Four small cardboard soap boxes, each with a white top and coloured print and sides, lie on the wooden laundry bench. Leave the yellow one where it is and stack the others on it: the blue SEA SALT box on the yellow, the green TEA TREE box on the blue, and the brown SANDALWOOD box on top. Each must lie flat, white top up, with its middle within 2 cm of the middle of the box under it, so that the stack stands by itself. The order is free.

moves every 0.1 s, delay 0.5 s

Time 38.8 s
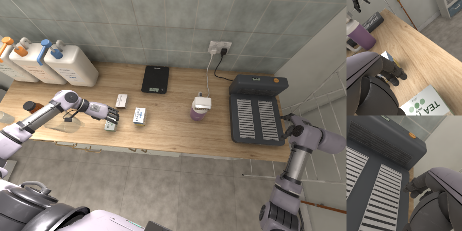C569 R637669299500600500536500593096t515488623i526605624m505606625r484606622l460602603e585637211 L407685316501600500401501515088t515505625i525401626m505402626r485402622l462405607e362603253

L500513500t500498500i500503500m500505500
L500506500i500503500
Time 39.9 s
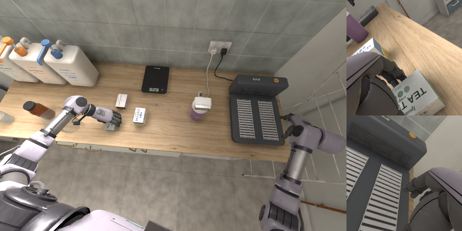C569 R637669299500600500536500593096t515488623i526605624m505606625r484606622l460602603e585637211 L407699316500600500401500514069t515495625i524411625m505411626r485411622l463411609e372620250

Li500505500m500505500r500505500l501505500
Lt500497500i500504500m500505500r500505500l501505500
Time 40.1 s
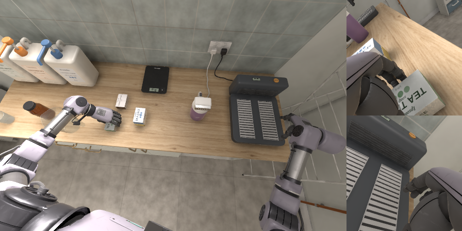C569 R637669299500600500536500593096t515488623i526605624m505606625r484606622l460602603e585637211 L407699316500600500401500514068t515494625i524410626m505413625r486413622l463412609e372620250

Lt500496500i500505500m500502500r500505500l501505500
Lt500501500i500505500m500500499r500505500l501505500
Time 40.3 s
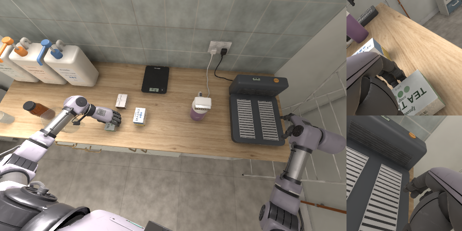C569 R637669299500600500536500593096t515488623i526605624m505606625r484606622l460602603e585637211 L407699316500600500401500514065t515494625i524412625m505415625r486414622l464416609e372620250

Li500505500m500499500r500505500l501505500
Lt500496500i500501500m500502500r500501500l500501500
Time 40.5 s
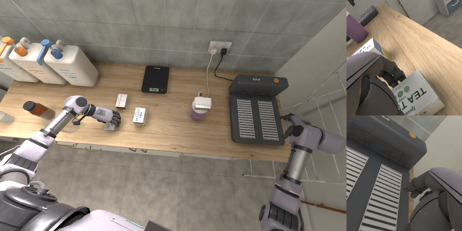C569 R637669299500600500536500593096t515488623i526605624m505606625r484606622l460602603e585637211 L407699316500600500401500514059t515491625i524415626m505418626r486417622l465418609e372620250

Lt500489500i500502500m500503500r500501499l500499500
Lt500483498i500503499m500505499r500501499
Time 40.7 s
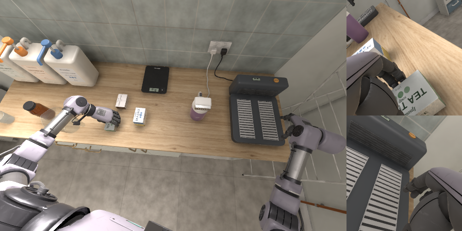C569 R637669299500600500536500593096t515488623i526605624m505606625r484606622l460602603e585637211 L407699316500600500401500514057t515490625i524417626m505420626r486420622l465422609e372620250

L500496500i500505499
L500488500i500507499m500505499r500501500l500501500
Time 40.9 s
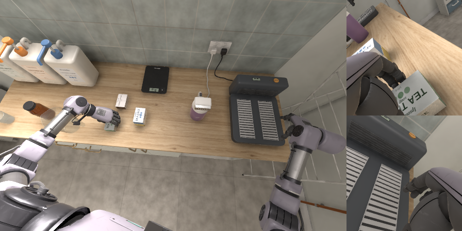C569 R637669299500600500536500593096t515488623i526605624m505606625r484606622l460602603e585637211 L407699316500600500401500514057t515492625i523420626m505420625r487423622l466425609e372620250

L502477501t500486499
L507468502r500502500
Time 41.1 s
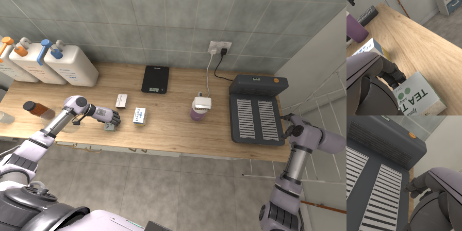C569 R637669299500600500536500593096t515488623i526605624m505606625r484606622l460602603e585637211 L407699316500600500401500514056t516491625i523420626m505420625r487423622l466425609e372620250

L518465504
L531467506
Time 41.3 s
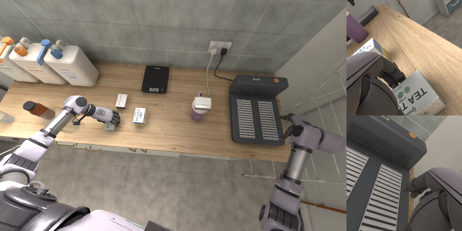C569 R637669299500600500536500593096t515488623i526605624m505606625r484606622l460602603e585637211 L407699316500600500401500514054t516489625i524419625m505421625r486422622l466424609e372620250

L541474508
L546482509
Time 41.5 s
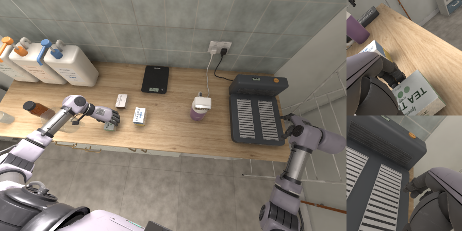C569 R637669299500600500536500593096t515488623i526605624m505606625r484606622l460602603e585637211 L407694316500600500401500514054t516489624i524419625m505421625r486422622l466424609e369615251

L550489510
L551493510
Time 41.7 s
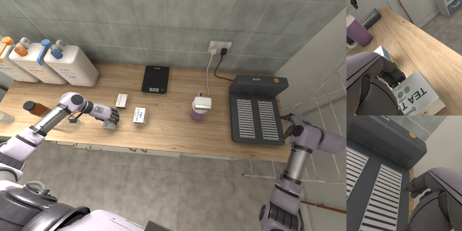C569 R637669299500600500536500593096t515488623i526605624m505606625r484606622l460602603e585637211 L409688317499600500401499514054t516489624i524420625m505421625r486422622l466424609e367612251

L547496510
L543496509
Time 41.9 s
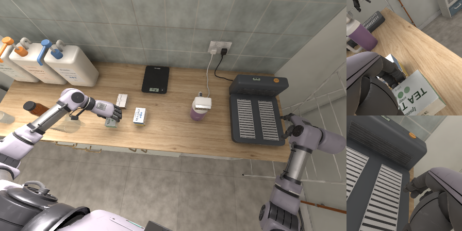C569 R637669299500600500536500593096t515488623i526605624m505606625r484606622l460602603e585637211 L416682318499600500401499514054t516489624i524420625m505421625r486422622l466424609e366610253

L534497507
L525498505
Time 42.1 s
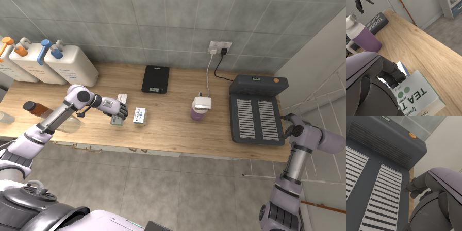C569 R637669299500600500536500593096t515488623i526605624m505606625r484606622l460602603e585637211 L429678321500600500401500514054t515489624i524420625m505421625r486422622l466424609e374621254

L513499503
L505499501
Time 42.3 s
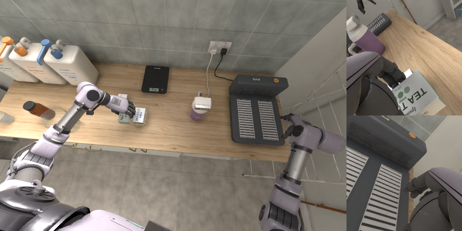C569 R637669299500600500536500593096t515488623i526605624m505606625r484606622l460602603e585637211 L436678322500600500401500514054t515489624i524420625m505421625r486422622l466424609e379626254

hold
L500500500
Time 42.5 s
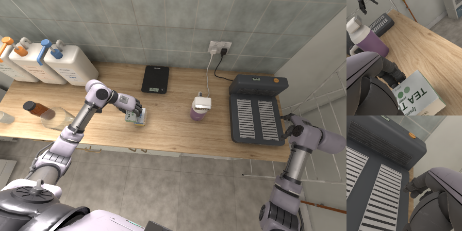C569 R637669299500600500536500593096t515488623i526605624m505606625r484606622l460602603e584637211 L445677324500600500401500514054t515489624i524420625m505421625r486422622l466424609e390634256

hold
L501505501500501500500
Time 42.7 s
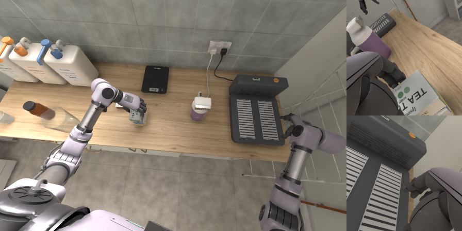C569 R637669299500600500536500593096t515488623i526605624m505606625r484606622l460602603e584637211 L449677325500600500401500514054t515489625i524420625m505421625r486422622l466424609e397638257

L501512501500502500500
L502514500500502500500
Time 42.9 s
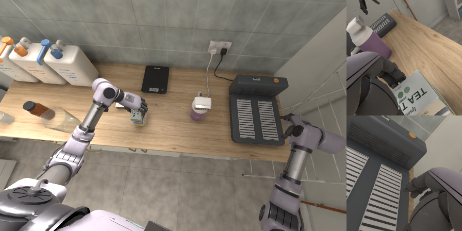C569 R637669299500600500536500593096t515488623i526605624m505606625r484606622l460602603e584637211 L450677325500600500401500514054t515489625i524420625m505421625r486422622l466424609e399639257

L501510500
L500505501
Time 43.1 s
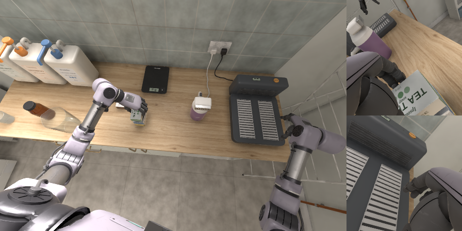C569 R637669299500600500536500593096t515488623i526605624m505606625r484606622l460602603e585637211 L450677325500600500401500514054t515489625i524420625m505421625r486422622l466424609e399639257

hold
hold
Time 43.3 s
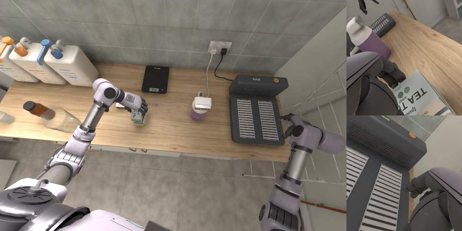C569 R637669299500600500536500593096t515488623i526605624m505606625r484606622l460602603e585637211 L450678325500600500401500515054t515489625i524420625m505421625r486422622l466424609e400639257

Lt500490499i500505500m500504499r500501500l500501500
L500499500t500497500i500501500m500501500
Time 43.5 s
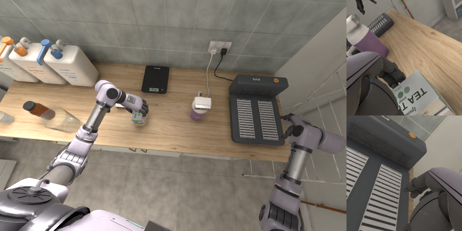C569 R637669299500600500536500593096t515488623i526605624m505606625r484606622l460602603e585637211 L451681325500600500401500516054t515489625i524420625m505421625r486422622l466424609e402640257

L500497500t500501500i500499500m500499500r500499500l500499500
L500494500
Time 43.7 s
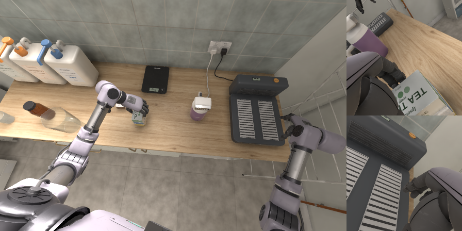C569 R637669299500600500536500593096t515488623i526605624m505606625r484606622l460602603e585637211 L450682325500600500401500516054t516489624i524420625m505421625r486422622l466424609e403641257

L500486500i500499500m500499500r500498500l500498500
L496479502t500501500i500499500m500499500l500498500
L482480514t500503500i500497500m500496500r500496500l499496500
L468486527t500506500i501493500m500492500r499491500l498492500
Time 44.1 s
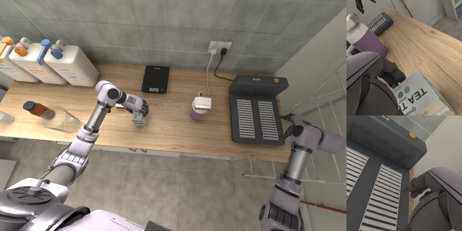C569 R637669299500600500536500593096t515488623i526605624m505606625r484606622l460602603e585637211 L451682325500600500401500516055t516490624i524419625m505421625r486422622l466424609e403641257

L459494535t500508500i501491500m500489500r499488500l497488499
L457502536500499499500t500510500i501489500m500488500r499487500l497487498
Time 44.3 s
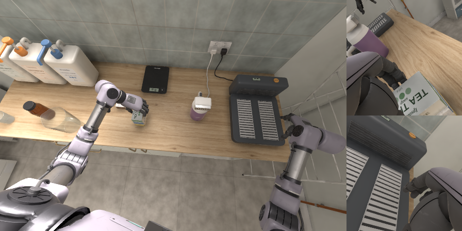C569 R637669299500600500536500593096t515488623i526605624m505606625r484606622l460602603e585637211 L451679325500600500401500516057t516491625i524418625m505419625r486421622l466423609e402640257

L456509536t500509500i501490500m500490500r499489500l498490497
L458513535l499493498
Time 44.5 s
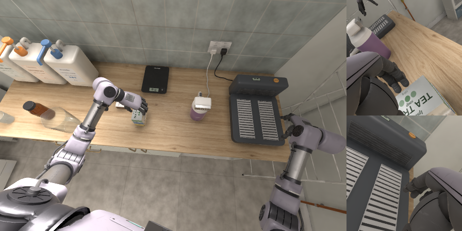C569 R637669299500600500536500593096t515488623i526605624m505606625r484606622l460602603e585637211 L448675327500600500401500516059t515491625i524417625m505418625r486419622l465422609e398637260

L465516531
L473519524
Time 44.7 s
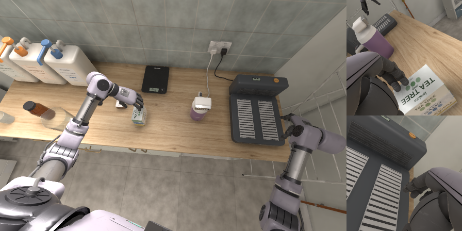C569 R637669299500600500536500593096t515488623i526605624m505606625r484606622l460602603e585637211 L442673332500600500401500516066t515494625i524413625m505414625r486415622l464417609e395635262

L483519514
L492517507501499501500
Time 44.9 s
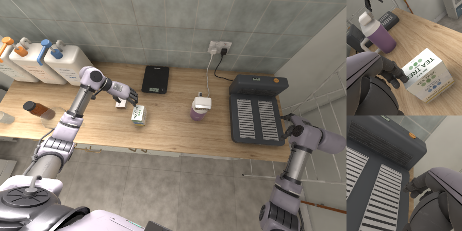C569 R637669299500600500536500593096t515488623i526605624m505606625r484606622l460602603e585637211 L433674340501600500401501515079t515501625i525407625m505406626r485406622l462408608e393630268

L498510502
L500505500
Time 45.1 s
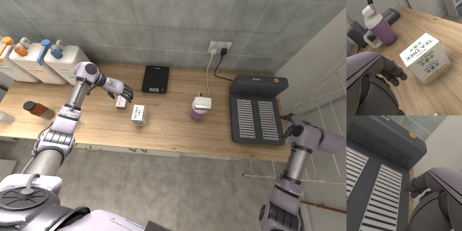C569 R637669299500600500536500593096t515488623i526605624m505606625r484606622l460602603e585637211 L423678349501600500401501515088t515505625i525402625m505402626r485402622l462405607e396626276

hold
hold
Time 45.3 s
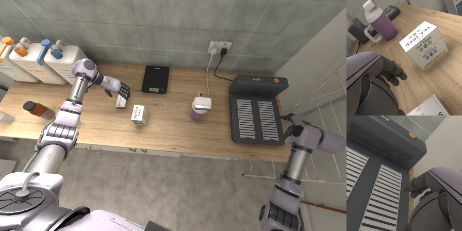C569 R637669299500600500536500593096t515488623i526605624m505606625r484606622l460602603e585637211 L419681351501600499401501515088t515505625i525402625m505402626r485402622l462404606e397625279

L500512501t500499500i500502500m500501500r500501500l500498499
L499524502t500495500i499505500m500505500r500504500l500501500
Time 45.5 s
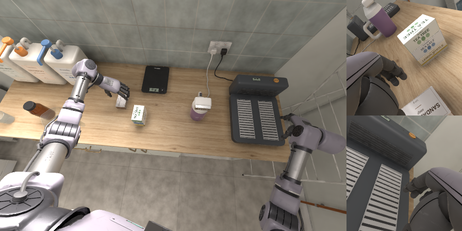C569 R637669299500600500536500593096t515488623i526605624m505606625r484606622l460602603e585637211 L418684353501600500401501514088t515505625i525402625m505402626r485401622l461403606e400625281

L500529502t500492500r501508500l501504502
L500527501t500496500i500505500m500505500r500504500
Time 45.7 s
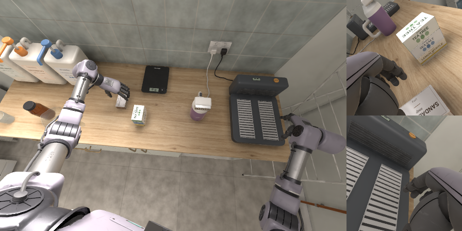C569 R637669299500600500536500593096t515488623i526605624m505606625r484606622l460602603e585637211 L418684353500600500401500514088t515505625i525402625m505402626r485401622l461403606e400625281

L500520500500499501500t500496500i500505500m500505500r500504500l501506503
L500514500t500499500i500501500m500501500r500503500l501505502
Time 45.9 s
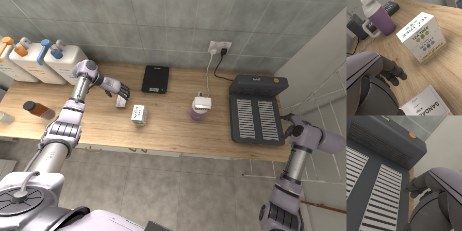C569 R637669299500600500536500593096t515488623i526605624m505606625r484606622l460602603e585637211 L418685353500600500401500515088t515505625i525402625m505402626r485401622l461403606e400625281

Lt500494500i500503500m500501500
L500502500t500499500m500502500r500501500l500501500
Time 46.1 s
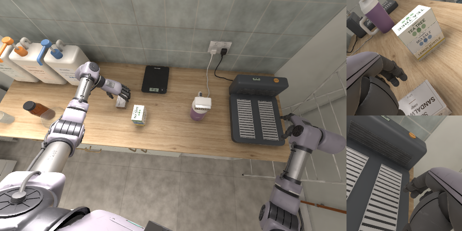C569 R637669299500600500536500593096t515488623i526605624m505606625r484606622l460602603e585637211 L418691353501600500401501515082t515502625i525405625m505405625r485404622l461403606e403626282

L500500500t500499500i500502500m500501500r500501500l500501500
Lt500494500i500504500m500504500
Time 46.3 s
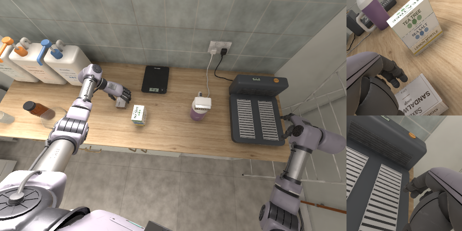C569 R637669299500600500536500593096t515488623i526605624m505606625r484606622l460602603e585637211 L417696353500600500401500514076t515498625i525408625m505408625r485408622l462406607e406625284

Lt500498500i500502500m500502500r500502500l500500499
Lt499497500i500505500m500505500r500504500l500502499
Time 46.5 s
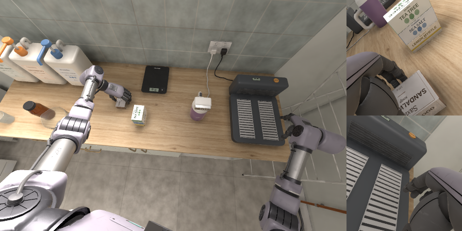C569 R637669299500600500536500593096t515488623i526605624m505606625r484606622l460602603e585637211 L418698353500600500401500514073t516497625i524409625m505409626r485410622l463410609e408625285

Lt499497500i500505500m500505500r500504500
Lm500505500r500505500l500501499
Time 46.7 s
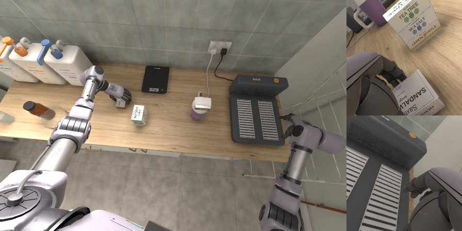C569 R637669299500600500536500593096t515488623i526605624m505606625r484606622l460602603e585637211 L418699353500600500401500514069t516495625i524411625m505410626r485410622l463412609e408625286

Li500505500m500505500r500505500l501503500
Lt500497500i500505500m500505500r500505500l501505500
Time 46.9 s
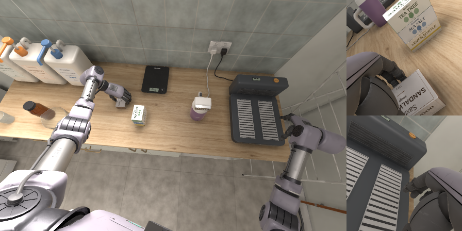C569 R637669299500600500536500593096t515488623i526605624m505606625r484606622l460602603e585637211 L417699353500600500401500514066t516493625i524413625m505412626r485411622l464415610e408625286

Lt500501500i500499500m500505500r500505500
Li500501500m500501500r500505500l501504500
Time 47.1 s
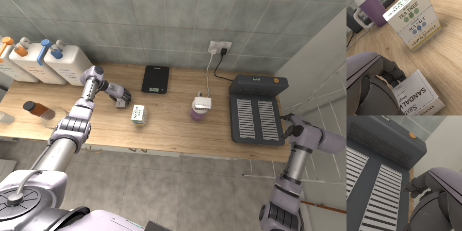C569 R637669299500600500536500593096t515488623i526605624m505606625r484606622l460602603e585637211 L418699353500600500401500514063t515492625i524415625m505414626r486413622l464416610e408625286

Lt501495500i500502500r500505500l501503500
Lt501489499i500506499m500501499
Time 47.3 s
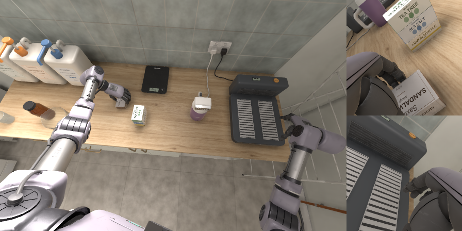C569 R637669299500600500536500593096t515488623i526605624m505606625r484606622l460602603e585637211 L418699353500600500401500514058t515490625i524417625m505417626r486416622l464416609e408625286

L500499500t501485499i500507500m500503499r500502499
L500492500t500487499
